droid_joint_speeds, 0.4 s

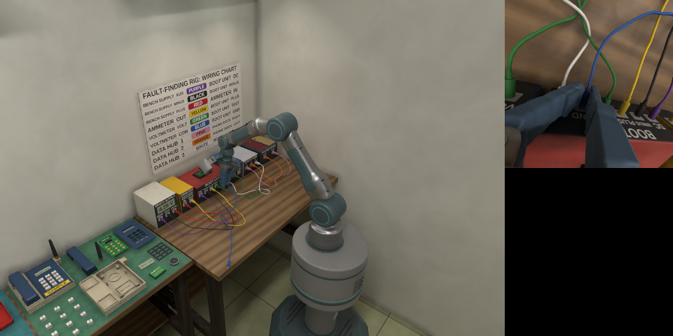R joints 1 33 90 12 55 -7, 630 34 47, 4 17 -99, 0 99 17, 10. Torso joints 23. Base. Camera -512 1146 1087, 56 -66 -51, -77 -64 -1

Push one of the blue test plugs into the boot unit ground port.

[0.00, -0.05, 0.07, 0.01, -0.03, -0.01, 1.00, 0.000, 0.000, 0.000, 0.000]
